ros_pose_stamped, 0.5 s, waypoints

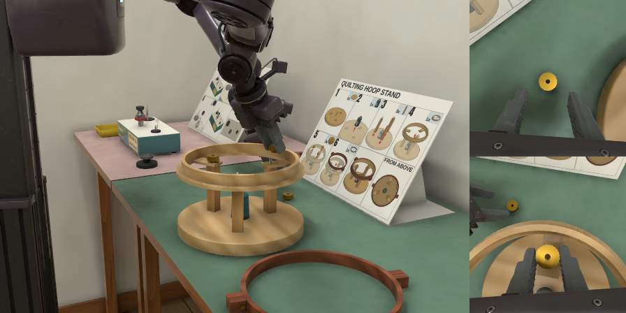R 444 -21 179, 41 26 -87, 53 -85 0, 26. L 488 129 64, 37 -19 -91, -46 -89 0, 46. Base. Camera 218 -1120 471, 12 95 -27, 99 -13 0
right_pose: {position: {x: 0.4440, y: -0.0213, z: 0.1787}, orientation: {x: -0.930, y: -0.268, z: -0.241, w: 0.069}}
right_gripper: {position: 0.0258}
left_pose: {position: {x: 0.4876, y: 0.1295, z: 0.0637}, orientation: {x: 0.949, y: -0.230, z: 0.209, w: 0.051}}
left_gripper: {position: 0.0459}
base: {forward: 0.0000, left: 0.0000, turn_left: 0.000}

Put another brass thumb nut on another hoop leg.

right_pose: {position: {x: 0.4339, y: -0.0279, z: 0.1679}, orientation: {x: -0.932, y: -0.262, z: -0.240, w: 0.069}}
right_gripper: {position: 0.0131}
left_pose: {position: {x: 0.4876, y: 0.1285, z: 0.0641}, orientation: {x: 0.949, y: -0.230, z: 0.209, w: 0.051}}
base: {forward: 0.0002, left: -0.0002, turn_left: 0.000}
